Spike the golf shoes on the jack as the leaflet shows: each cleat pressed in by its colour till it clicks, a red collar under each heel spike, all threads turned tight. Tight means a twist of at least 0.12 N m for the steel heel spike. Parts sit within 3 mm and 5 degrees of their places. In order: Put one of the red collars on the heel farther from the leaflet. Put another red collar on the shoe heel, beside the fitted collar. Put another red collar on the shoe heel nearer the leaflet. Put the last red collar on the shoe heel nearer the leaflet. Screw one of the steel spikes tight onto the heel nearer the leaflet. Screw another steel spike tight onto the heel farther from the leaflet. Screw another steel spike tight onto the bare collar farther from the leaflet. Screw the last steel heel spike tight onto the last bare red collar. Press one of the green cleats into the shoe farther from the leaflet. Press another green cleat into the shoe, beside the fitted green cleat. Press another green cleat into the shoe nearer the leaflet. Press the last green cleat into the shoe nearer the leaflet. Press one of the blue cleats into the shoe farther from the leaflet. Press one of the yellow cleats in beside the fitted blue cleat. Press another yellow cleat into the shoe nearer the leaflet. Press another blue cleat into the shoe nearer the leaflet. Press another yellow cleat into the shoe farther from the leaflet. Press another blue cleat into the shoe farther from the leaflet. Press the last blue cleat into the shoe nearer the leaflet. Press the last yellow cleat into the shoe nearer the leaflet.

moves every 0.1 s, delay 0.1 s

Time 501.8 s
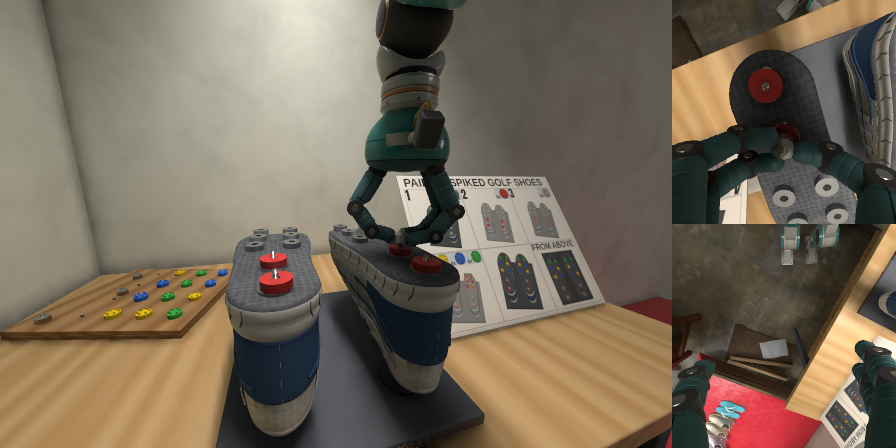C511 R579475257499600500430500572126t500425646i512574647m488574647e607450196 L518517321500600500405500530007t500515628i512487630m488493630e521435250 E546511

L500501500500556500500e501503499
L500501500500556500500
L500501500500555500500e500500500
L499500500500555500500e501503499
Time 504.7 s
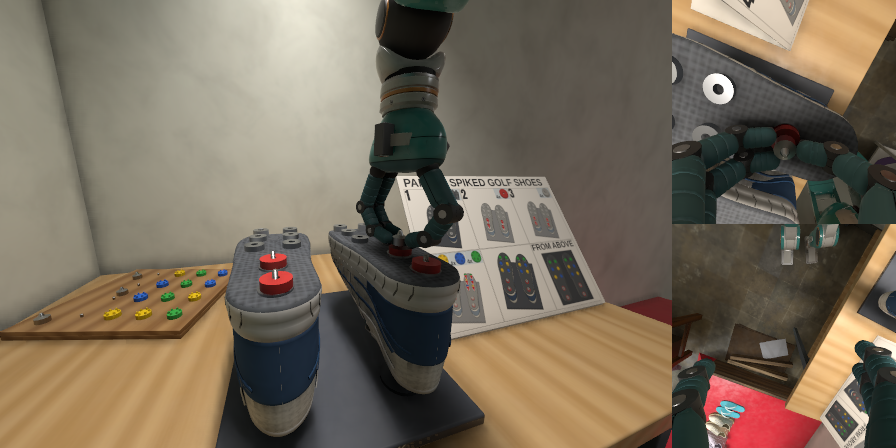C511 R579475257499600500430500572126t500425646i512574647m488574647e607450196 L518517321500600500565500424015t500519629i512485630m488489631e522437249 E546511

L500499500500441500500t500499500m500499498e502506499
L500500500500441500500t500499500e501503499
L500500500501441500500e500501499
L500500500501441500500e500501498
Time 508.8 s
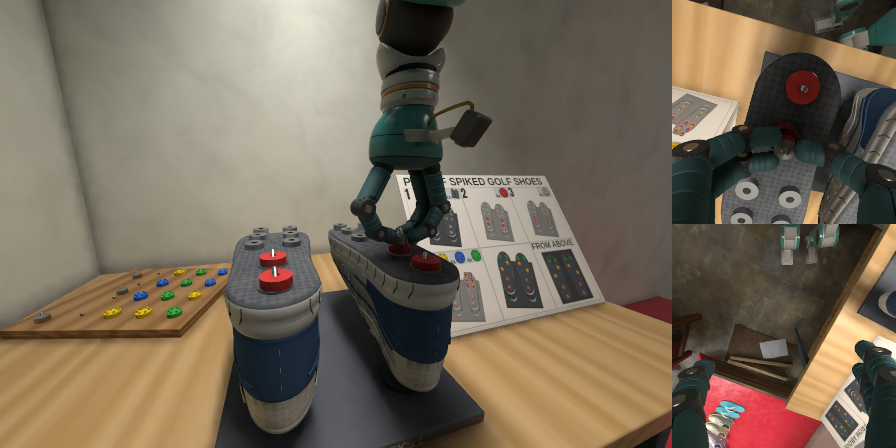C511 R580475257499600500430500572126t500425646i512574647m488574647e607450196 L518516321500600500407500463011t500517629i512490631m488489630e521435250 E546511

L500500501500558500500i500505497m500504498
L500500501500558500500t500494497i500506497m500505498e501502500
L500500501500557500500i500506496m500505497
L500500501500557500500e500500500
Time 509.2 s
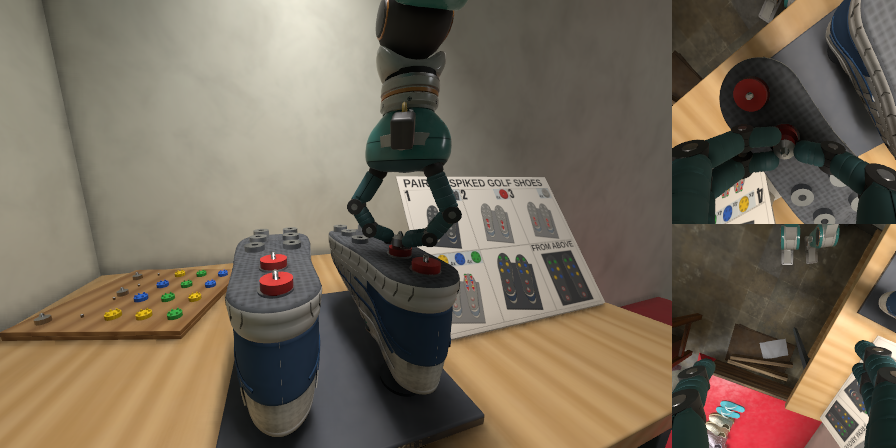C511 R580475257499600500430500572126t500425646i512574647m488574647e607450196 L518517321500600500412500547010t500517629i512489631m488489631e521435250 E546511

L500500502500558500500e501502501
L500500502500558500500
L501500502500557500500e501502500
L501500501500557500500
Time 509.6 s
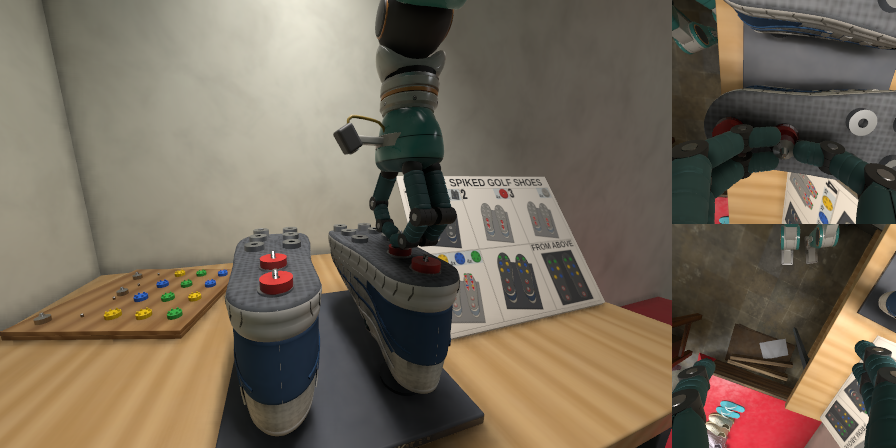C511 R579475257499600500430500572126t500425646i512574647m488574647e607450196 L518516321500600500479500598010t500516629i512489631m488488631e521435250 E546511

L501500501500558500500e500500500
L501500501500558500500e500500500
L501500501500558500500e501502500
L501500501500557500500e501503500
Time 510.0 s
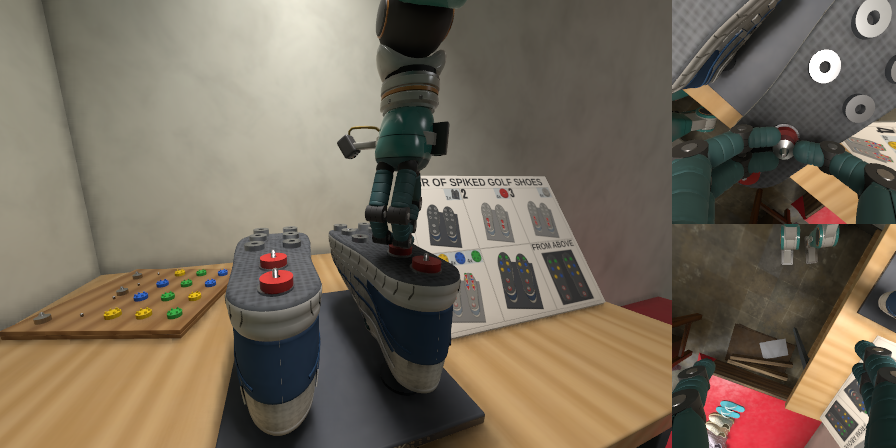C511 R579475257499600500430500572126t500425646i512574647m488574647e607450196 L518516321500600500561500579010t500516629i512489631m488488630e521435249 E546511

L501500501500557500500
L501500501500558500500e500500500
L501500501499558500500e501502501
L501500501500557500500e500500500
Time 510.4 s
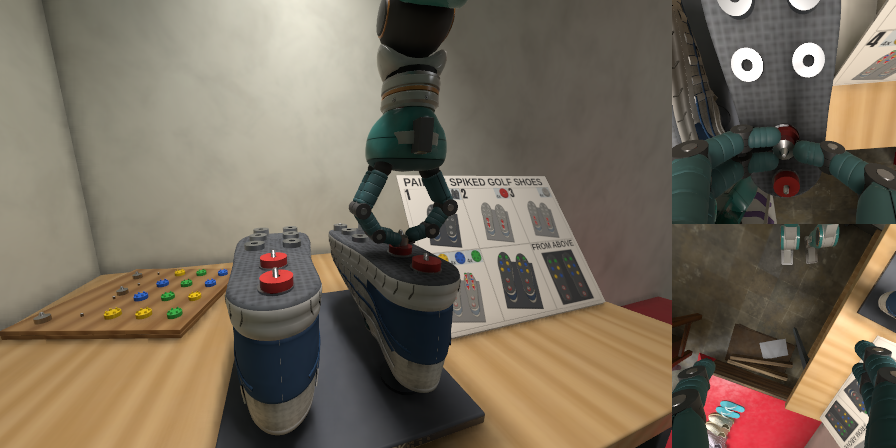C511 R580475257499600500430500572126t500425646i512574647m488574647e607450196 L518516321499600500600501494010t500516629i512489631m488488630e522435250 E546511

L501500501500557499500e500500501
L501500501499558499500e501501500
L501500501499558500500
L500500500500554500500e499498500
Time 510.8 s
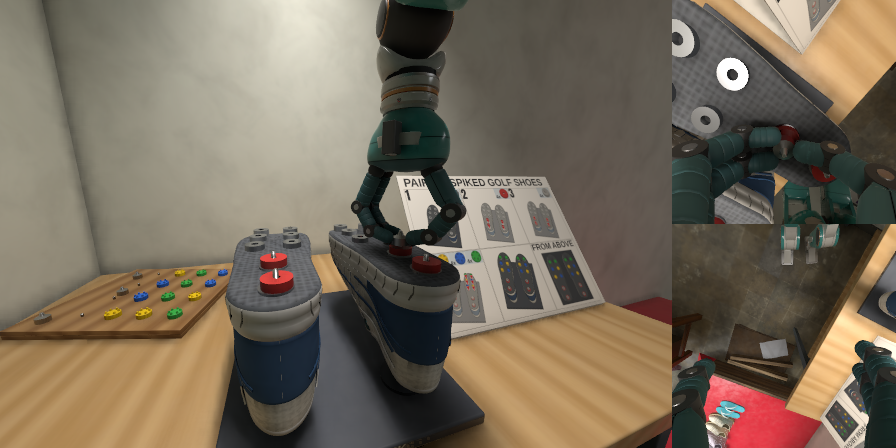C511 R579475257499600500430500572126t500425646i512574647m488574647e607450196 L518517321500600500560500420010t500516629i512490631m488488631e521435250 E546511

L500500500500533500500
L500500500500512500500
hold
hold
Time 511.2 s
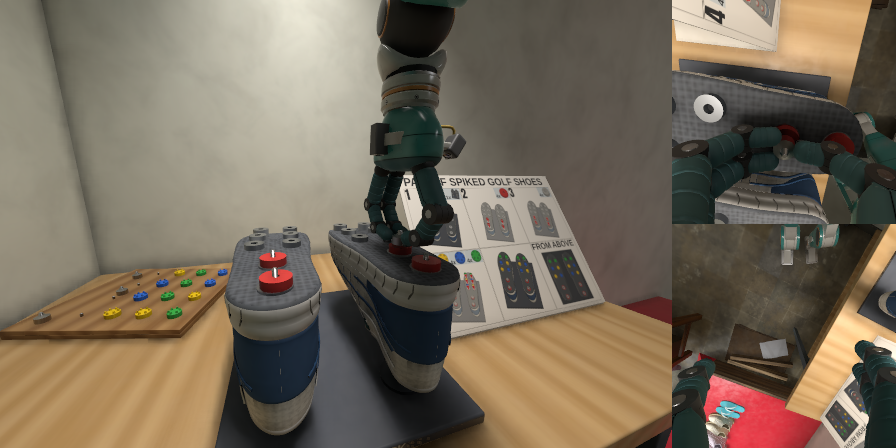C511 R579475257499600500430500572126t500425646i512574647m488574647e607450196 L518516321500600500533500406010t500516629i512490630m488489630e521435249 E546511

L500500500500499500500t500496499i500505498m500505498
L500500500500498500500t500499499i500502499m500502499
L500500500500493500500t500501500i500499500m500499500
L500500500500485500500t500502500i500497500m500498500
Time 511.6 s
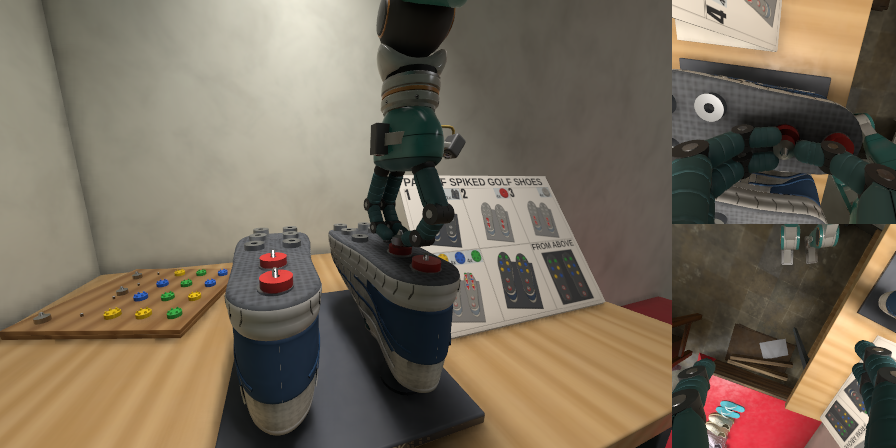C511 R579475257499600500430500572126t500425646i512574647m488574647e607450196 L518516321500600500536500407011t500517629i512490631m488488631e521435249 E546511

L500500500500469500500t500503500i500496500m500496500
L500500500500454500500t500503500i500496500m500496500
L500501500500447500500i500497500m500496500
L500501500500446500500t500499500i500496500
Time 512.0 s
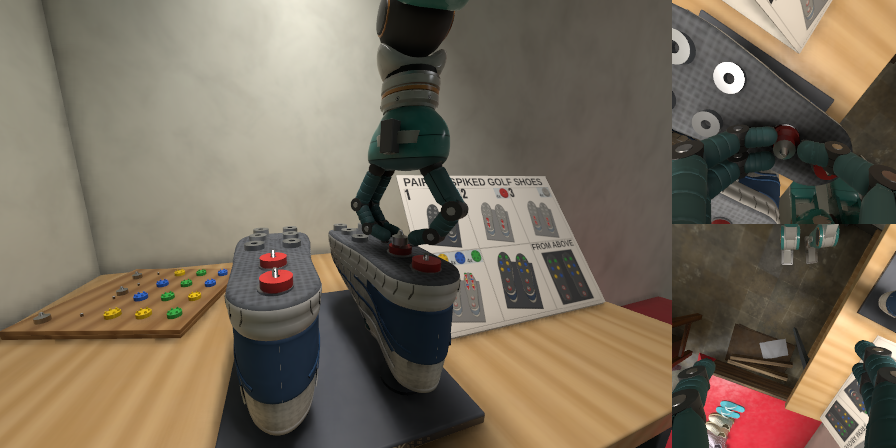C511 R580475257499600500430500572126t500425646i512574647m488574647e607450196 L518516321500600500584500446018t500520629i512485631m488484631e523439248 E546511

L500500500500445500500e502506498
L500500500500445500500e500499499
L500500500501445500500e499498501
L500500500501445500500e500501499
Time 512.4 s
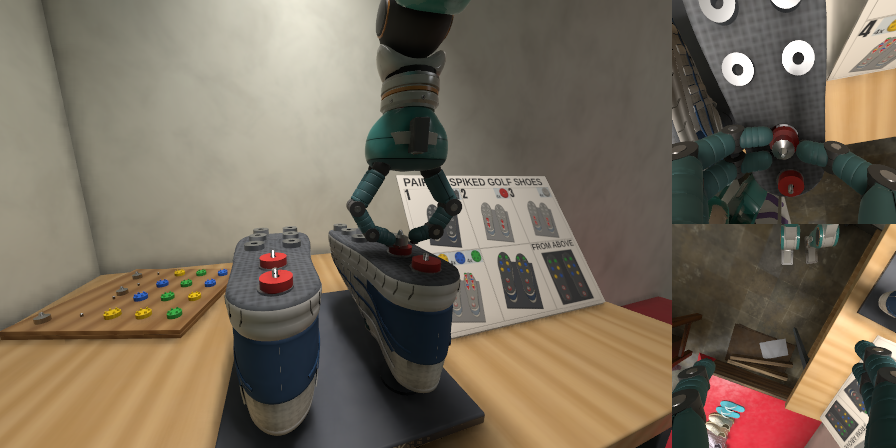C511 R580475257499600500430500572126t500425646i512574647m488574647e607450196 L518516321500600500599500515019t500519629i512483631m488483631e523440248 E546511

L500499500500445500500e500500500
L500501500500445500500e500499501
L501499501500445500500
L500501500500445500500e501503500
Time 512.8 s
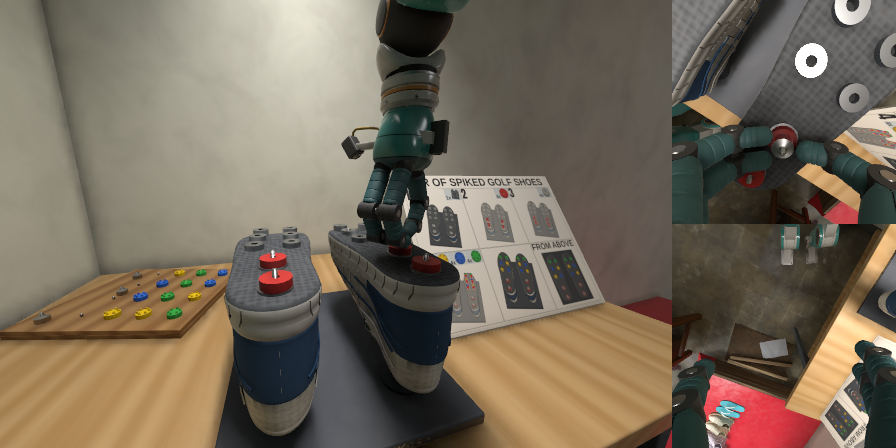C511 R580475257499600500430500572126t500425646i512574647m488574647e607449196 L518516321500600500555500584019t500519629i512482631m488483631e523440248 E546511

L500499500500445500500e499497501
L500500500500445500500e499497502
L500501500500445501500e500499499
L500500500500445501500e500500500
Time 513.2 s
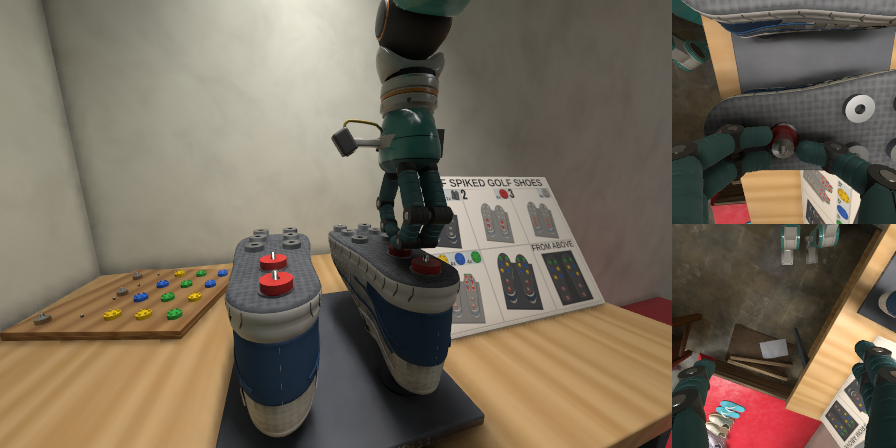C511 R579475257499600500430500572126t500425646i512574647m488574647e607450196 L518517321500600500465500594019t500519629i512482631m488483631e523440248 E546511

L500500500500445500500e501502499
L500499501501446500500e500500499
L500502500500446500500e501502500
L501498500501445500500e499498499
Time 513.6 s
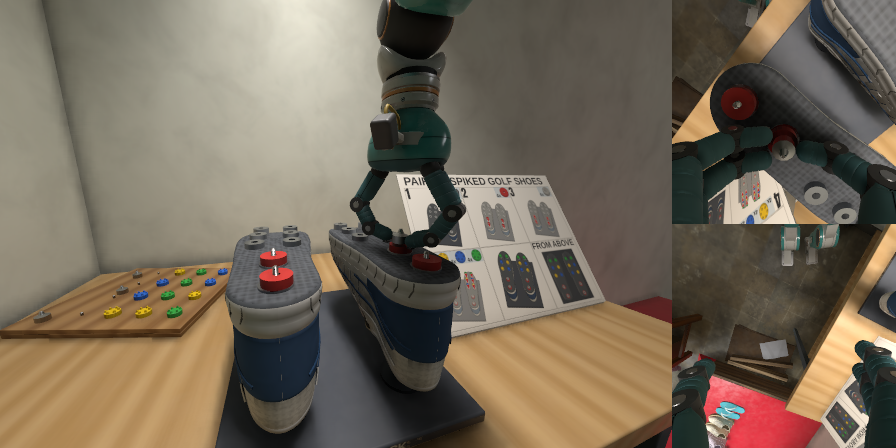C511 R579475257499600500430500572126t500425646i512574647m488574647e607450196 L518516321500600500412500548019t500519629i512482631m488483631e523440248 E546511

L499501499500445500500e500500499
L500499500500445500500e500500500
L500501500500445500500e500500502
L500500500500445500500e500500501
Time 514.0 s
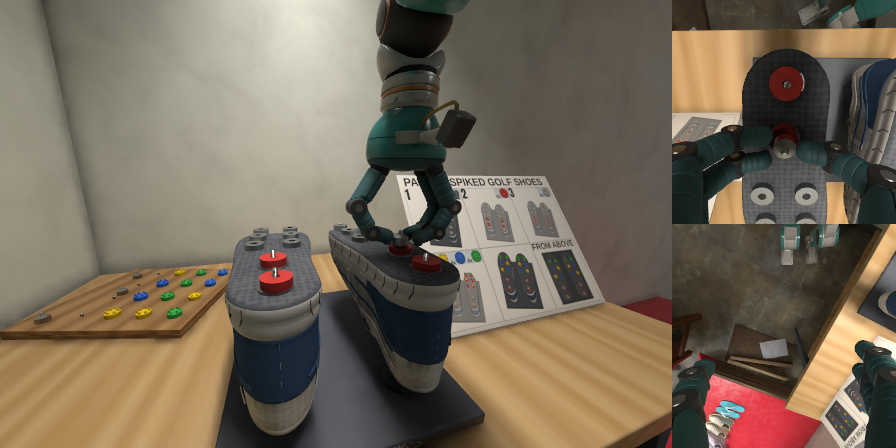C511 R579475257499600500430500572126t500425646i512574647m488574647e607450196 L518516321500600500406500467019t500519630i512482631m488483631e523441248 E546511

L500500500500445500500e500499499
L500500500501445500500e500501499
L500499500501445500500e499498499
L500499500500449500500
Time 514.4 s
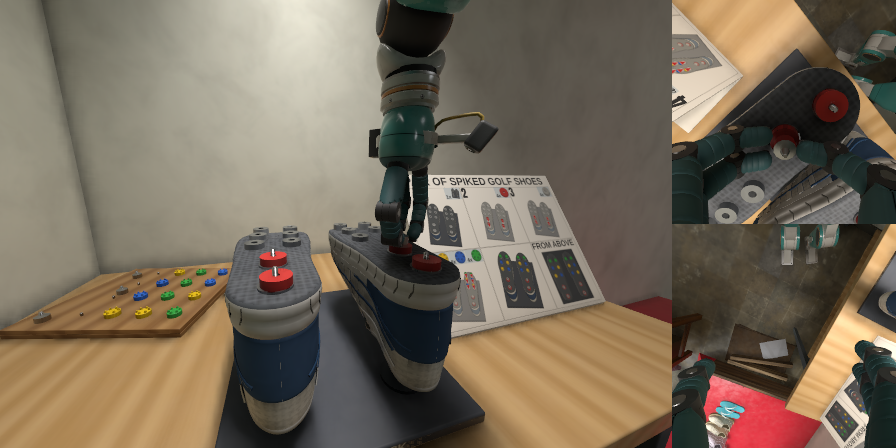C511 R580475257499600500430500572126t500425646i512574647m488574647e607450196 L518516321500600500461500408019t500519630i512482631m488483631e523440248 E546511

L500500500500468500500e500500501
hold
L500500500500498500500
hold
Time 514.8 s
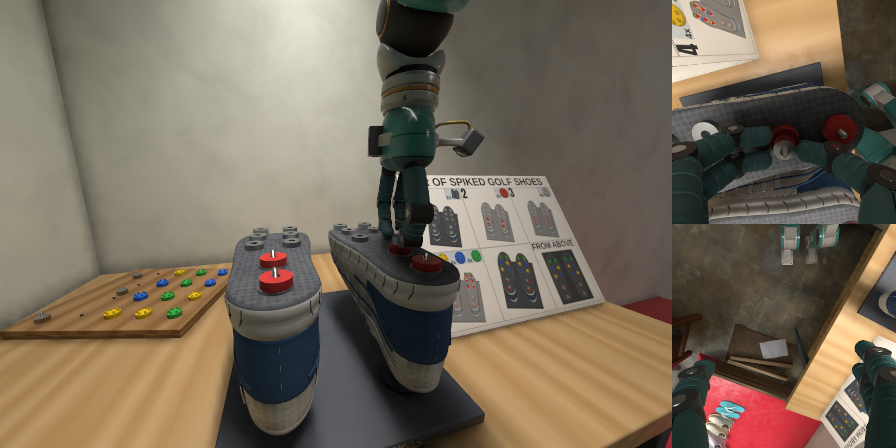C511 R580475257499600500430500572126t500425646i512574647m488574647e607450196 L518516321500600500499500400019t500519630i512482631m488483631e523440248 E546511

hold
L500500501500501500500t500495500i500504500m500504500
Lt500494500i500505500m500505500
L501500500500501500500t500499500i500505500m500505500
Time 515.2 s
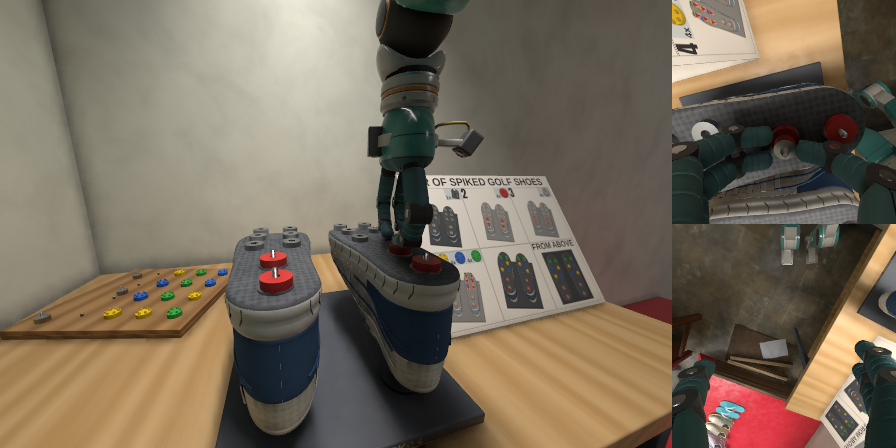C511 R580475257499600500430500572126t500425646i512574647m488574647e607450196 L518516321500600500498500400016t500518630i512484631m488484631e523440248 E546511

L501500500500502500500i500505500m500505500
L500500501500504500500i500505500m500505500
L500500501500507500500i500505500m500500499
L500500500500515500500i500503499
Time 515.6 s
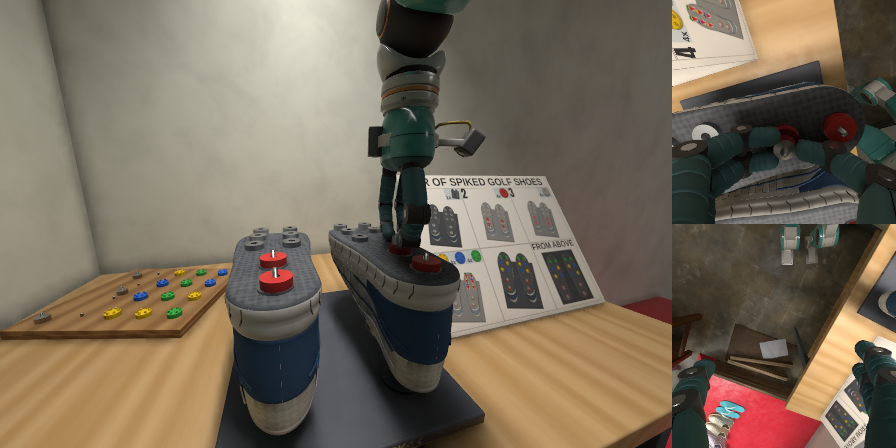C511 R579475257499600500430500572126t500425646i512574647m488574647e607450196 L518516321500600500494500400012t500518630i512489631m488489631e523440248 E546511

L500500500500525500500t500496498i500501499m500502499
L500500500500540500500t500494497i500502498m500505499e497491503
L500500500500552500500t500495498m500504499
L500500500500556500500m500504498
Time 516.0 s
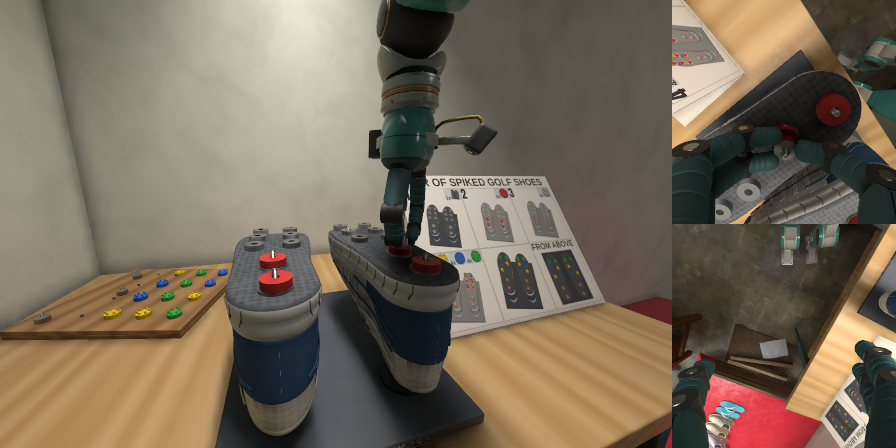C511 R579475257499600500430500572126t500425646i512574647m488574647e607450196 L518517321500600500449500414011t500517630i512490631m488489631e522439249 E546511

L500500501499557500500t500495498i500503498
L500500501499558500500t500494497i500504498m500505498
L499500501500558500500t500493496m500505497e499497501
L499500501500558500500i500505497m500505497e500500500
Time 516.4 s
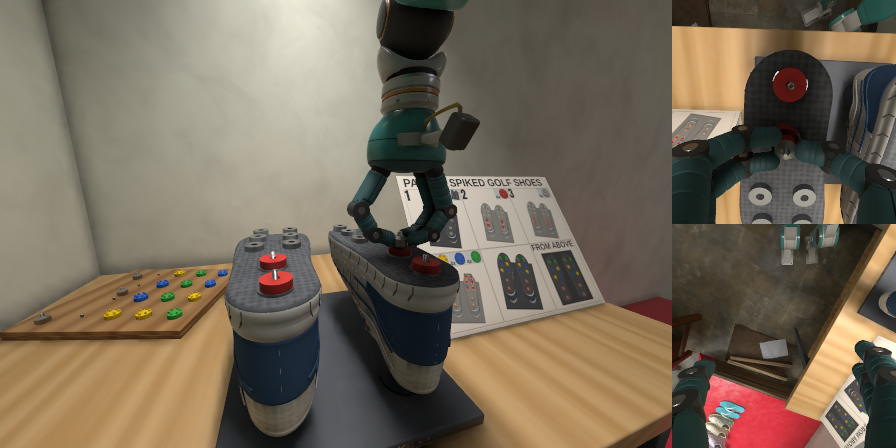C511 R579475257499600500430500572126t500425646i512574647m488574647e607450196 L518517321500600500400500495010t500517630i512490631m488489631e521435249 E546511

L500500501500558500500e501503502
L500500501500558500500
L500500501500558500500t500494497e500500501
L500500502500557500500e501502501
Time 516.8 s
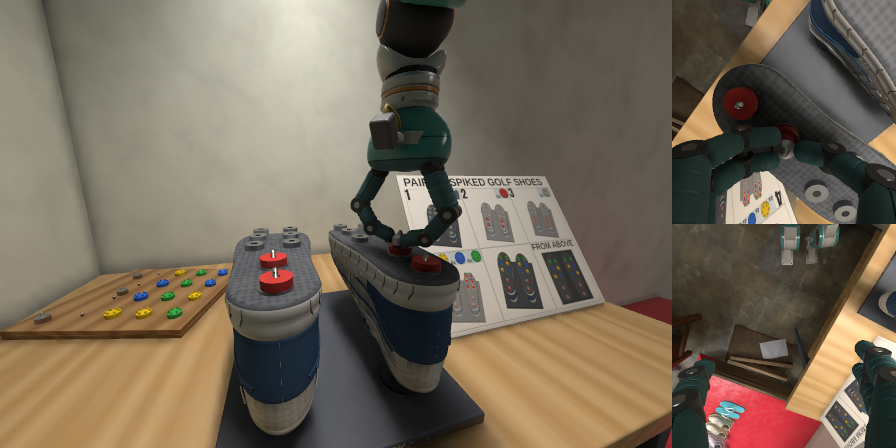C511 R579475257499600500430500572126t500425646i512574647m488574647e607450196 L518516321500600500424500565010t500517629i512489631m488489631e521435249 E546511

L500500502500557500500
L501500501500558500500e500500502
L501500501500558500500e501503500
L501500501500558500500
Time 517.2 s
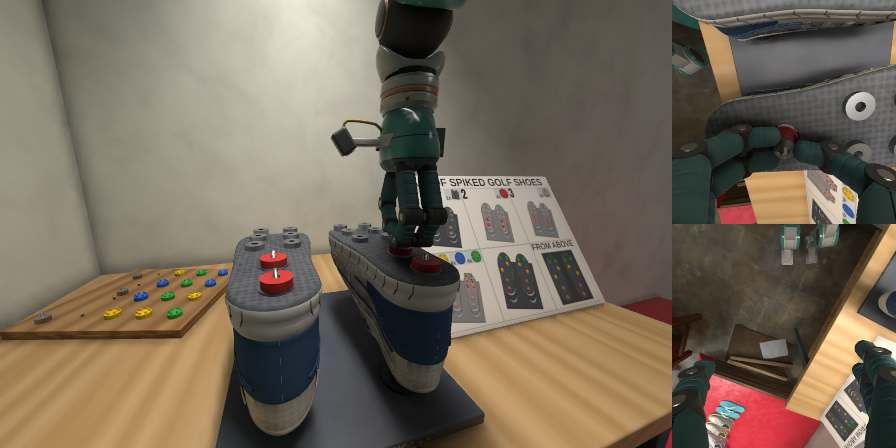C511 R579475257499600500430500572126t500425646i512574647m488574647e607450196 L518516321500600500501500600010t500516629i512489631m488489631e521435250 E546511

L501500501500558500500e501502500
L501500501500558500500
L501500501500558500500m500507496e500500500
L501500501500558500500e501502500
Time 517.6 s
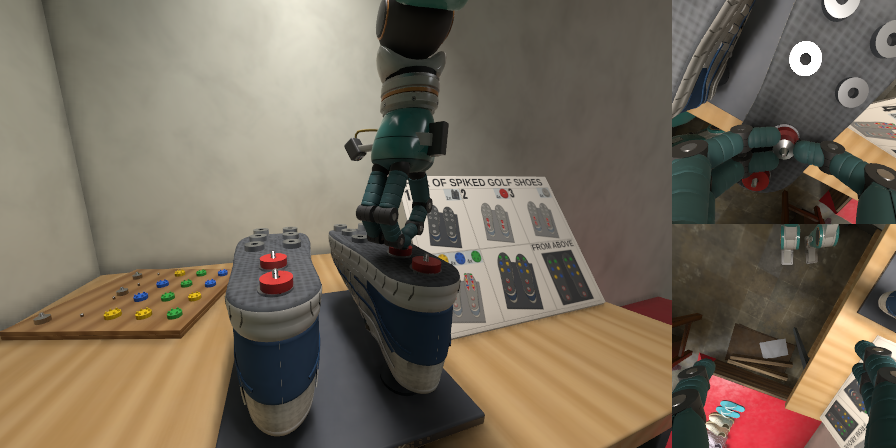C511 R579475257499600500430500572126t500425646i512574647m488574647e607450196 L518517321500600500577500563010t500516629i512489631m488489631e521435250 E546511

L501500501500558500500e501503499
L501500501500558499500e500500500
L501500501500558499500e500500501
L501500501500558500500e500500500
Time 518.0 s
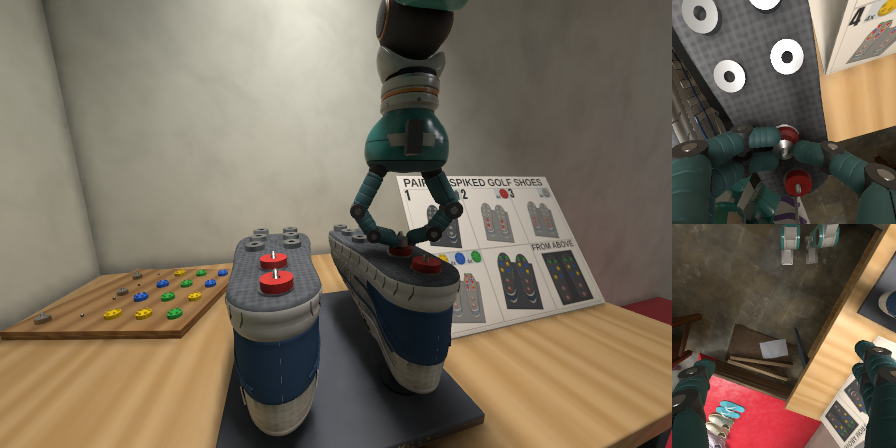C511 R580475257499600500430500572126t500425646i512574647m488574647e607450196 L518517321500600500598500481010t500516629i512489631m488489631e522435249 E546511

L501500500500557500500e500500500
L501500500499557500500e500500501
L501500500499554500500e500499501
L500500500500534500500
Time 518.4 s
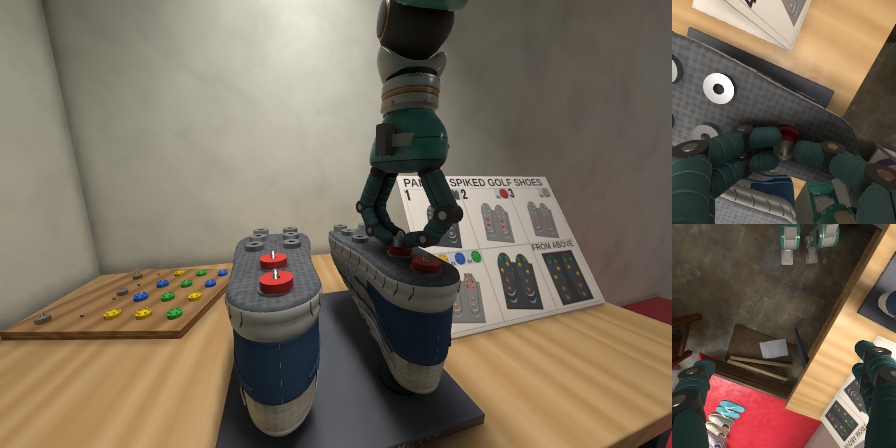C511 R580475257499600500430500572126t500425646i512574647m488574647e607450196 L518517321500600500550500413010t500516629i512490630m488489631e522435249 E546511

L500500500500512499500
hold
hold
Lt500496499i500504498m500506497
L500500500500498500500t500499499i500501499m500502499
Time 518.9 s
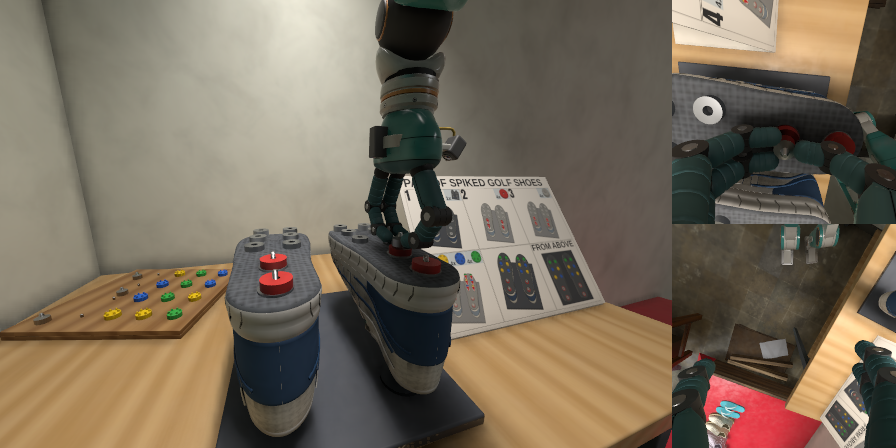C511 R579475257499600500430500572126t500425646i512574647m488574647e607450196 L518517321500600500531500405010t500516629i512490631m488489631e521435249 E546511

L500500500500493500500t500501500i500499500m500499500
L500500500500486500500t500502500i500498500m500498500
L500500500500470500500t500503500i500496500m500496500
L500500500500454500500t500503500i500496500m500496500
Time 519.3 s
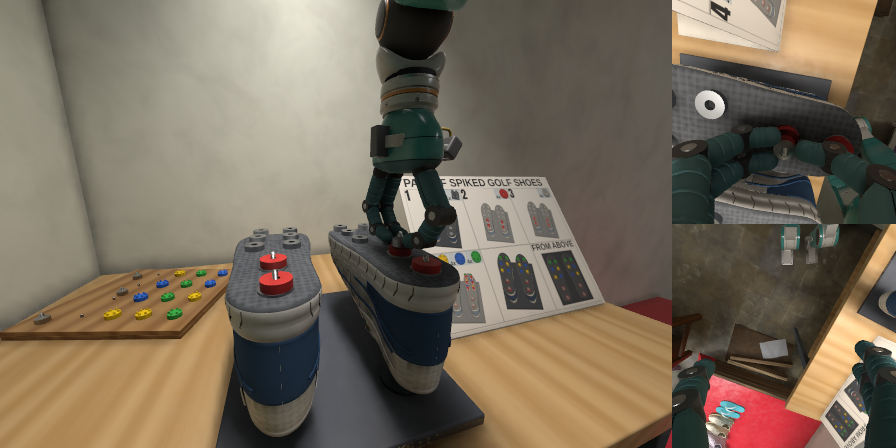C511 R579475257499600500430500572126t500425646i512574647m488574647e607450196 L518517321500600500542500409013t500518630i512489631m488488631e522436249 E546511

L500501500500446500500
L500500500500445500500t500499500i500496500m500497500
L500500500500445500500e502506498
L500500500500445500500e500500501
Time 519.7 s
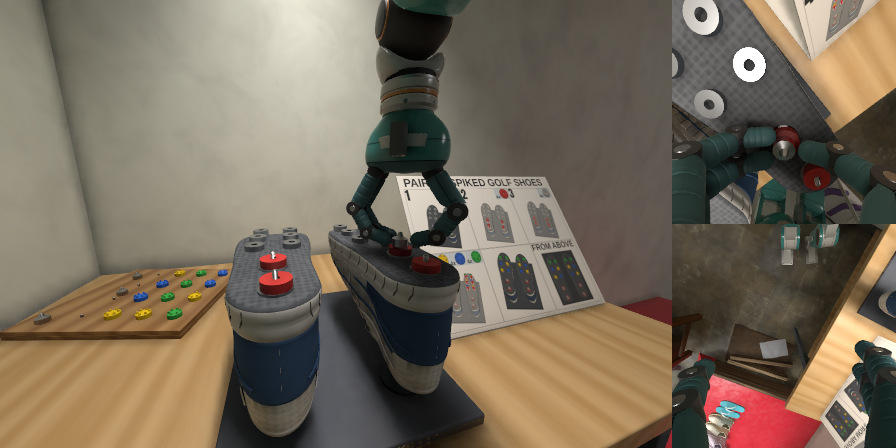C511 R579475257499600500430500572126t500425646i512574647m488574647e607450196 L518517321500600500593500463019t500521630i512485631m488484631e523441248 E546511

L500500500500445500500e500500501
L500499500500445500500e500500499
L500501500500445501500e500499501
L500500501500445501500e500499500
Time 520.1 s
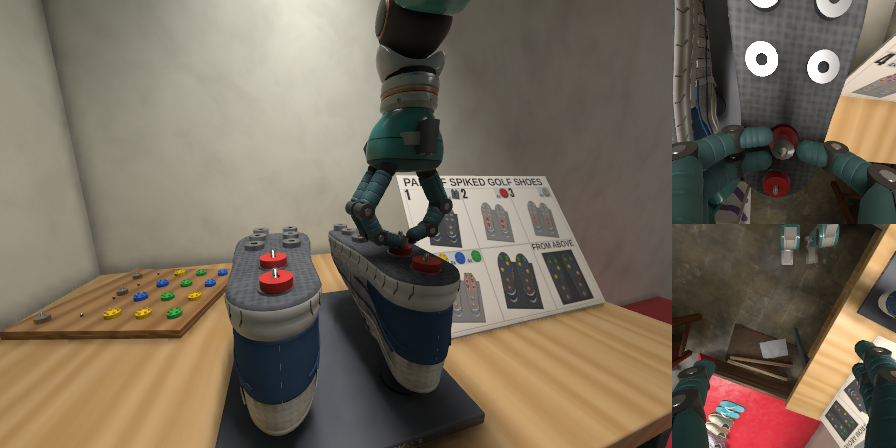C511 R579475257499600500430500572126t500425646i512574647m488574647e607450196 L518517321500600500585500553019t500519630i512483631m488482631e523440248 E546511

L500500500500445500500e500500501
L500500500501445500500e500501499
L500501500500445500500e501502500
L500500500500445500500e500499499
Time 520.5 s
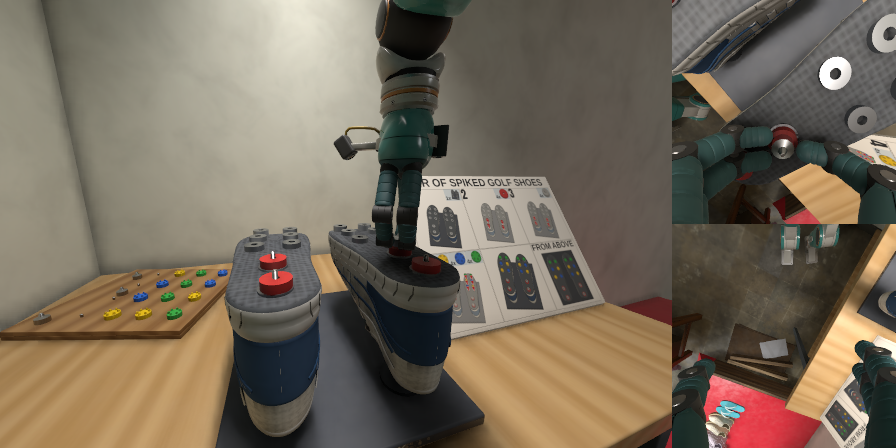C511 R580475257499600500430500572126t500425646i512574647m488574647e607450196 L518517321500600500529500596019t500519630i512483631m488482631e523441248 E546511

L500499500500445500500e500500500
L500498500501445500500e499499501
L500502500500445501500e500499500
L501500500500445500500e500500500
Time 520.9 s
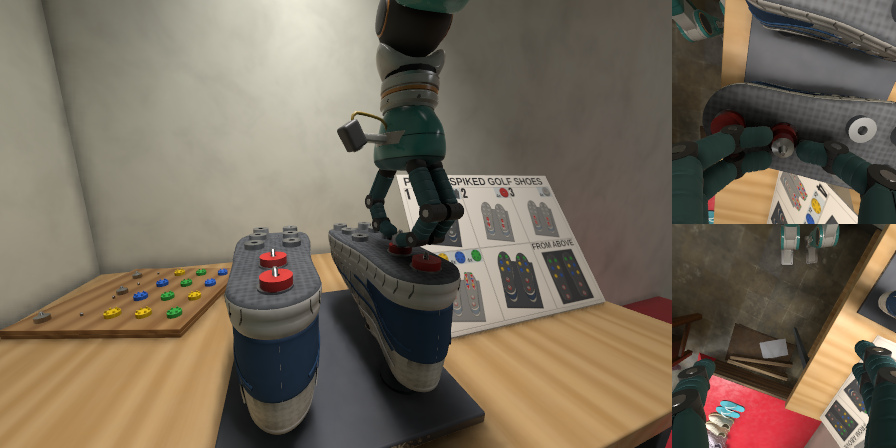C511 R580475257499600500430500572126t500425646i512574647m488574647e607450196 L518516321500600500448500586019t500519630i512483631m488482631e523440248 E546511

L500501500500445500500e500500501
L500499500500445500500
L500500500500445500500
L500502500500445500500
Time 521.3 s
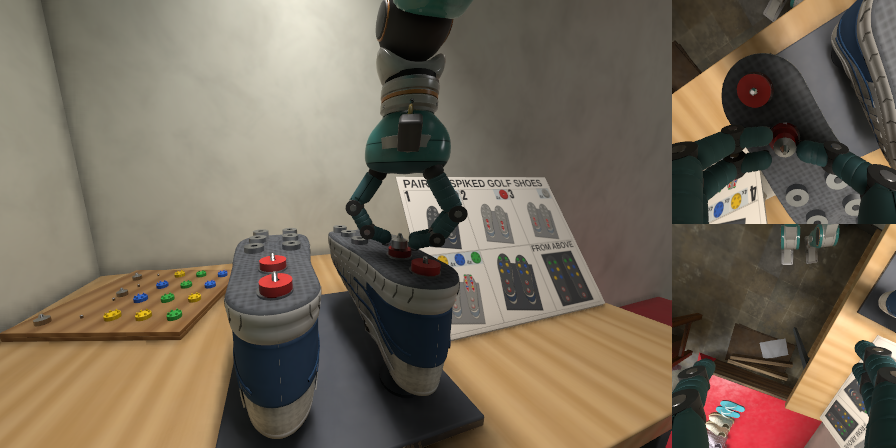C511 R579476257499600500430500572126t500425646i512574647m488574647e607450196 L518517321500600500402500519019t500519630i512483631m488482631e523442248 E546511

L500500500501445500500
L500499500500445500500
L500499500500445500500
L500500500500445500500
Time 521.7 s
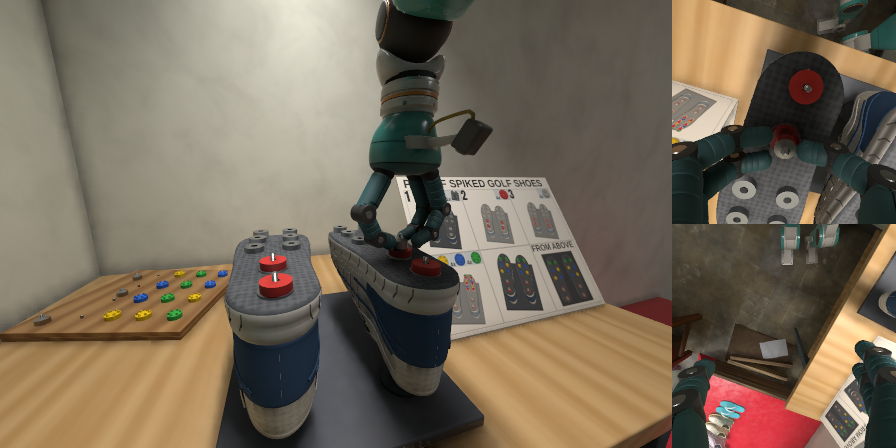C511 R579476257499600500430500572126t500425646i512574647m488574647e607450196 L518517321500600500426500433019t500519630i512483631m488482631e523442248 E546511

L500500500500445500500
L500500500500448500500
L500500500500468500500t500499500
L500500500500489500500
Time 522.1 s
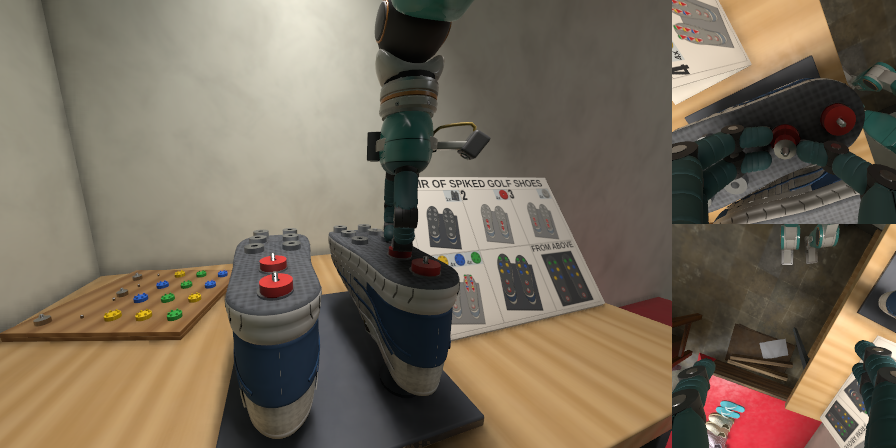C511 R579476257499600500430500572126t500425646i512574647m488574647e607450196 L518517321500600500488500401019t500519630i512483631m488482631e523442248 E546511

hold
hold
Li500504500m500504500
Li500505500m500505500e499496500
